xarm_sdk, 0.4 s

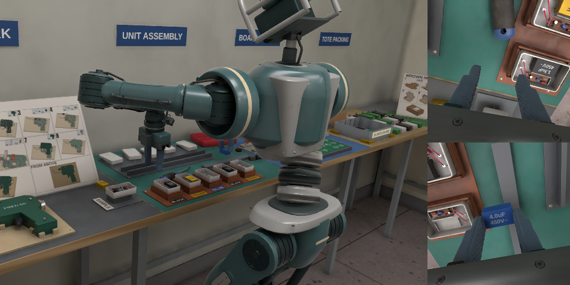R 419 -202 81, 0 -1 -100, 100 1 0, 37. L 398 156 84, 1 -3 -100, -100 -5 0, 47. Base. Camera -705 987 618, 67 -67 -30, -68 -73 9
right.set_servo_cartesian([419.3, -202.5, 81.4, 179.7, 0.3, 90.4])
right.set_gripper_position(289)
left.set_servo_cartesian([398.2, 155.9, 84.5, -179.8, -1.9, -86.9])
left.set_gripper_position(367)
base.move(0.0, 0.0, 0.0)

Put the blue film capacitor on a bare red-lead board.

right.set_servo_cartesian([374.3, -124.3, 80.8, 179.9, 0.1, 90.4])
right.set_gripper_position(246)
left.set_servo_cartesian([441.7, 220.0, 85.0, -179.8, -2.8, -85.2])
